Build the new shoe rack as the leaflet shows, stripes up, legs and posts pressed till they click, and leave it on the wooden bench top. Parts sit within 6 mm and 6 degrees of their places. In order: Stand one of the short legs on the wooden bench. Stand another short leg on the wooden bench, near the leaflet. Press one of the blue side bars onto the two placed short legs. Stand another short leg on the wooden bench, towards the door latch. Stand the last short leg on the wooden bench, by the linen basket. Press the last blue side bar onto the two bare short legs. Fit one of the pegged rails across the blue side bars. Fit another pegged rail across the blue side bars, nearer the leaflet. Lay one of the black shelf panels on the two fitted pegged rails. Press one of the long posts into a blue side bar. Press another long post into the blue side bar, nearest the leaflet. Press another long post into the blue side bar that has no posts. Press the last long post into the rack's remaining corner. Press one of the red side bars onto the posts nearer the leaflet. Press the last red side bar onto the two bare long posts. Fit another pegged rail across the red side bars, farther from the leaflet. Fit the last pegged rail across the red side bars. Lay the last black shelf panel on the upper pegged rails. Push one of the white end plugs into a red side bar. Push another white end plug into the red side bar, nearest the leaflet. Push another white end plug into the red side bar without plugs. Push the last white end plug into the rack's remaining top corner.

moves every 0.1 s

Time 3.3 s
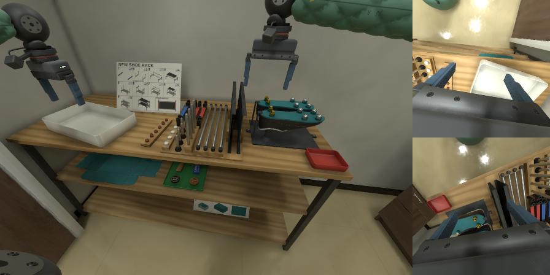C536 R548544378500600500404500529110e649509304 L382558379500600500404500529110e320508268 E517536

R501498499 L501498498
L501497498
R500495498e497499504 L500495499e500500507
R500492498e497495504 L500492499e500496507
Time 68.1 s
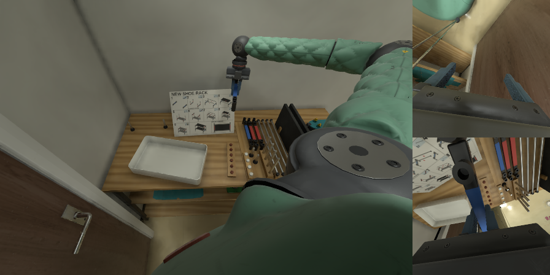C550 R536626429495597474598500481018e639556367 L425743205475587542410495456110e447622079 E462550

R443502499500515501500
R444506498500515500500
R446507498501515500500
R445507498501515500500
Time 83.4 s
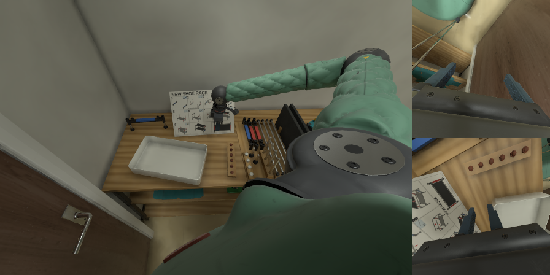C550 R519668406500600500488500401028e629564376 L425743205475587542410495456110e448622079 E462550

R545515476500496500500
R545516476500497500500
R544515477500497500500
R544514477500496500500
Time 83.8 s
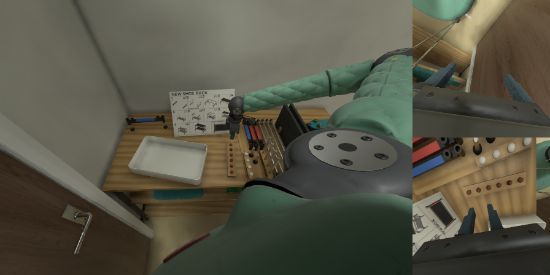C550 R539675396499600500493500400028e642560364 L425743205475587542410495456110e448622080 E462550

R545515477500496499500
R544515476500496499500
R545516476500496500500e522487472 Le500500500
R545515477500496500500
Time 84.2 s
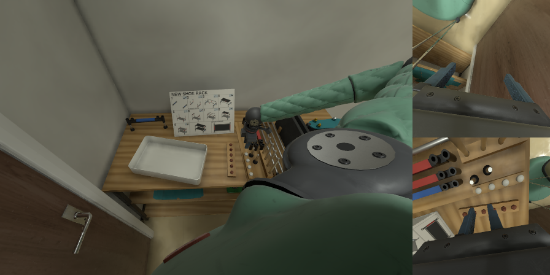C550 R559683386500600500500500400028e653554353 L425743205475587542410495456110e447622080 E462550

R542514478500496500500
R538513479500497500500
R528509485500498500500
R518505490
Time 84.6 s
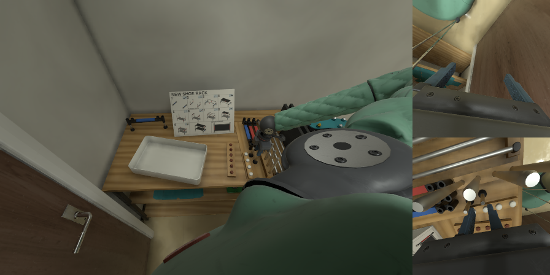C550 R574688379500600500504500400028e659548344 L424743205474587542410495456110e447622080 E462550

R509502495500499500500
hold
hold
hold
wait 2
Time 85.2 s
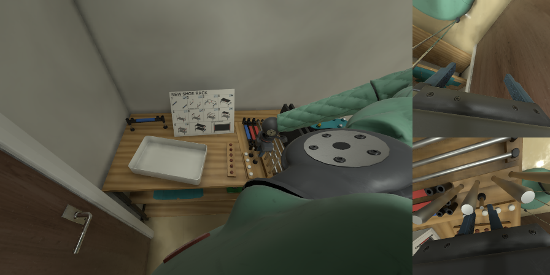C550 R576689378499600500505500400028e660547343 L425743205475587542410495456110e447622080 E462550

R497499500
hold
hold
hold
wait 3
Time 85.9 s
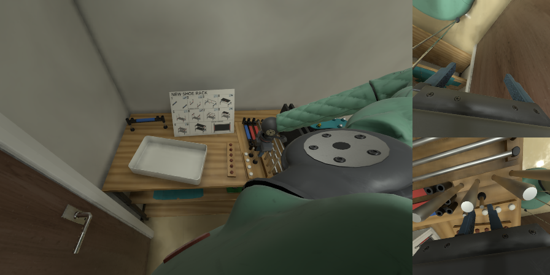C550 R575689378499600500505500400028e659548343 L425743205475587542410495456110e447622080 E462550

R499505499
R499512499
R499516498500500499500
R499518498
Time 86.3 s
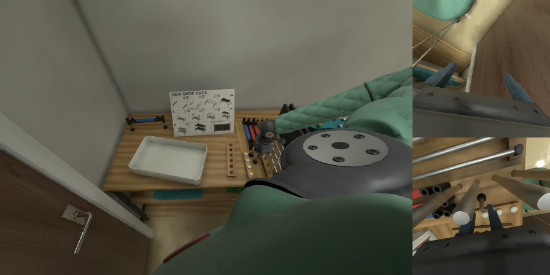C550 R575694378500600500505500400028e657550346 L424743205474587542410495456110e447622080 E462550

R500515499
R500510499
R499504499
hold
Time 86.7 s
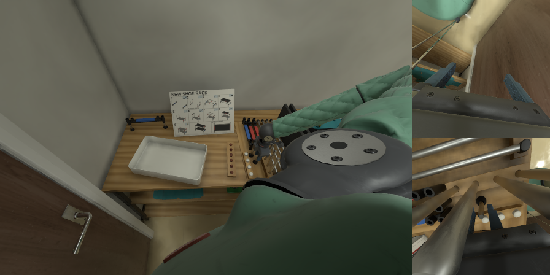C550 R575699378500600500505500400028e655552349 L425743205475587542410495456110e447622080 E462550

R500499500
hold
R500499499500500500472
hold
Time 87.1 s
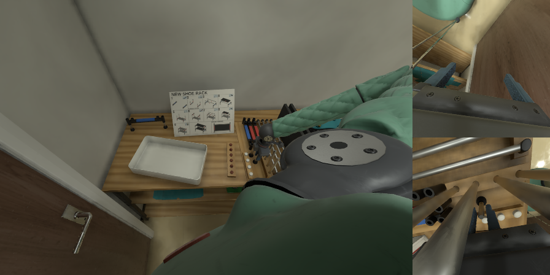C550 R575699378500600500505500400012e655552350 L425743205475587542410495456110e447622080 E462550

R499498499
hold
hold
hold
R500488499
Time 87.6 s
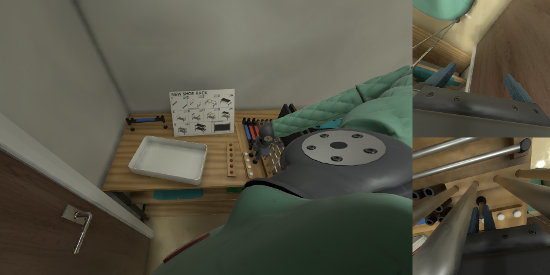C550 R575699378500600500505500400011e655552349 L425743205475587542410495456110e447622080 E462550

R500477499e510491486
R500469499e513490480
R497466498
R489471497500498500500
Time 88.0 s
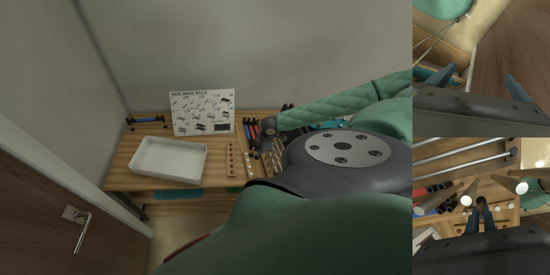C550 R574685378500600500505500400011e660547342 L424742205474587542410495456110e447622080 E462550

R478481496500496500500
R463489494500494500500
R452492493499493500500
R447494491499492500500
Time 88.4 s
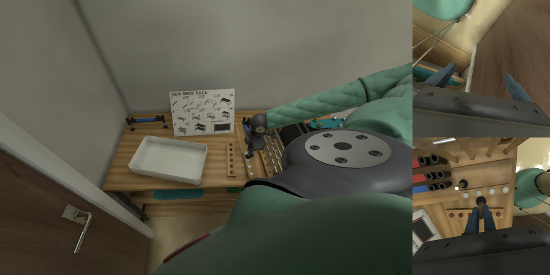C550 R557681375500600500514500401011e656551348 L425742205474587542410495456110e447622080 E462550

R445495490500491500500
R446496489500491500500
R446496490500492500500
R445495489500491500500e465522536
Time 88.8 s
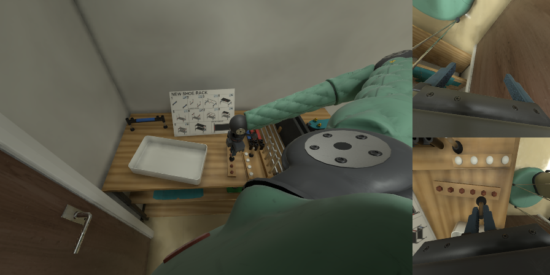C550 R534679371500600499528499404011e644561363 L425742205475587542410495456110e447622080 E462550

R445495489500491500500e460519537
R445496490500491501500e457519535
R446496490500491501500
R447496489500492500500
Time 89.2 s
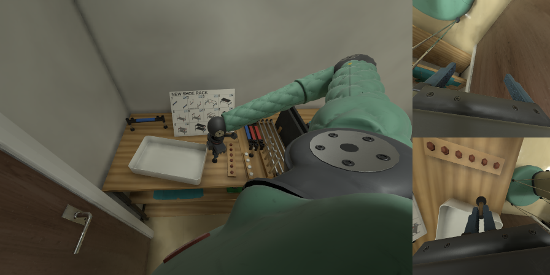C550 R510678367500600499541500409011e625570379 L425743205475587542410495456110e448622080 E462550

R447496489501492500500
R447496489501491500500
R446495489500491500500
R446495489500491501500e444513523
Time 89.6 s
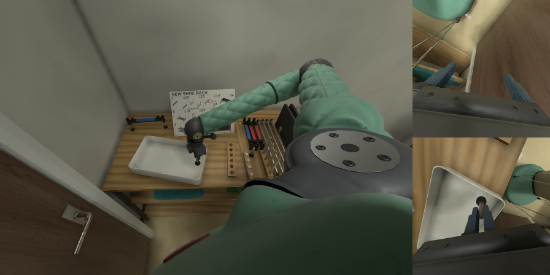C550 R486677362500600500552500415011e603578390 L425742205475587542410495456110e448622080 E462550

R446495490500491501500e443509521
R445495490500491500500
R445496489500491500500
R447496489500491500500
